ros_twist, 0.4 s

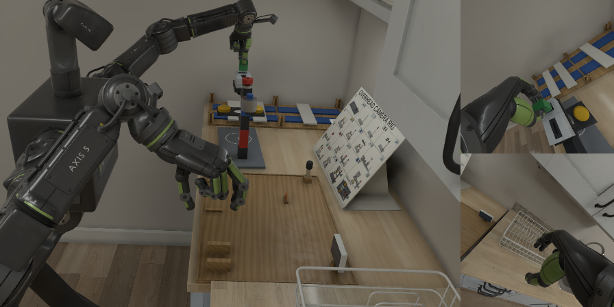R 367 -382 1253, 17 -2 -99, 98 -9 17, 59, tips 15 10 124, 24 84 125, 6 84 125, -10 41 66, -21 39 60. L 472 648 1204, 1 -2 -100, 5 -100 2, 14, tips 15 -32 124, 24 -61 125, 6 -62 125, -10 -43 56, -22 -41 51. Base. Camera 361 -1005 1667, 4 89 -46, 100 -2 5

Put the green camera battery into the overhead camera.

right_twist: {linear: {x: 0.000, y: 0.000, z: 0.000}, angular: {x: 0.00, y: 0.00, z: 0.00}}
right_gripper: {position: 0.060}
right_thumb: {thumb_x: 0.000, thumb_y: 0.000, thumb_z: 0.000}
right_index: {index_x: 0.000, index_y: 0.000, index_z: 0.000}
right_middle: {middle_x: 0.000, middle_y: 0.000, middle_z: 0.000}
right_ring: {ring_x: 0.000, ring_y: 0.000, ring_z: 0.000}
right_little: {little_x: 0.000, little_y: 0.000, little_z: 0.000}
left_twist: {linear: {x: -0.004, y: 0.004, z: -0.024}, angular: {x: 0.00, y: 0.00, z: -0.03}}
left_gripper: {position: 0.001}
left_thumb: {thumb_x: 0.000, thumb_y: 0.000, thumb_z: 0.000}
left_index: {index_x: 0.000, index_y: 0.000, index_z: 0.000}
left_middle: {middle_x: 0.000, middle_y: 0.000, middle_z: 0.000}
left_ring: {ring_x: 0.000, ring_y: 0.000, ring_z: 0.000}
left_little: {little_x: 0.000, little_y: 0.000, little_z: 0.000}
cmd_vel: {linear: {x: 0.000, y: 0.000}, angular: {z: 0.000}}
